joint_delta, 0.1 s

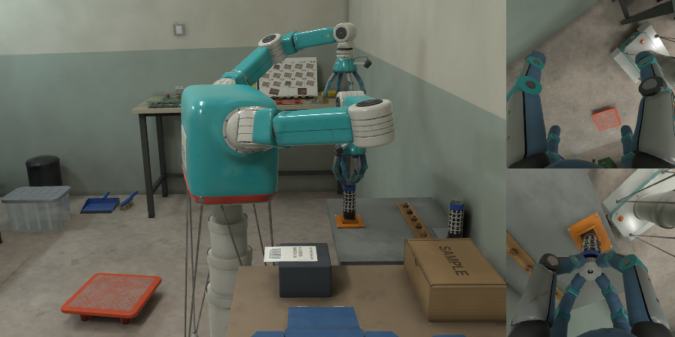R joints 82 71 -65 137 -81 89 170, 320 -227 129, 0 -1 -100, -6 100 0, 22, tips 0 -18 123, 18 0 122, 0 17 123, -18 0 123. L joints 113 66 -85 86 -65 99 -46, 489 275 295, 0 0 -100, 0 -100 0, 126, tips 0 73 123, 73 0 123, 0 -73 123, -73 0 123. Torso joints 372. Base. Camera -206 -1588 583, 18 95 -28, 98 -19 -4

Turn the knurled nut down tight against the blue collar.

R500499502499501502486486t500500499i499500500m500499500r501500499 B500500500
